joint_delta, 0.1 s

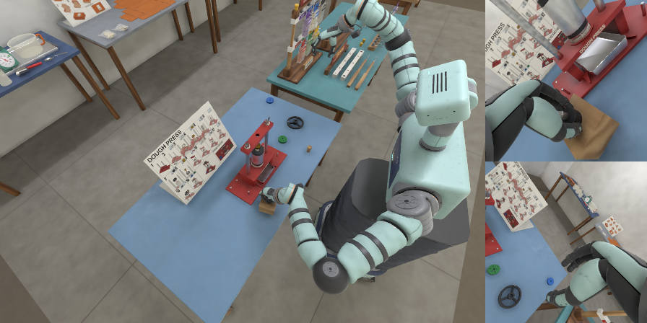R joints 111 90 -54 101 132 -114 75, 499 -308 462, 0 0 -100, 100 5 0, 46, tips 12 10 105, 18 68 105, 3 69 105. L joints 69 75 -70 119 63 -64 80, 523 225 80, 0 0 -100, -98 21 0, 23, tips 13 -21 104, 17 -55 105, 3 -56 105. Torso joints 176. Base. Camera 425 638 1019, 25 -49 -83, -92 -39 -5

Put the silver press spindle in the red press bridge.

R500500500500500500500501t500500500i500500500m500500501 L509506503506516493498485t502481494i499513496m500507498 B500500500
